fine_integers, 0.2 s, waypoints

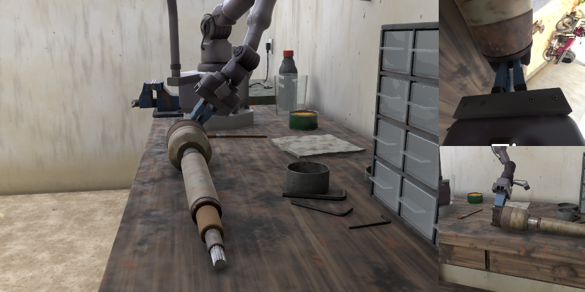R 140 -404 978, -57 -31 -76, -60 -47 65, 9. Camera 626 -1290 1169, -42 87 -25, 90 43 -2
14033,-40390,97824,22317,-11428,-5270,911

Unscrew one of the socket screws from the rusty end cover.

14194,-40218,97411,19436,-9612,-6699,36
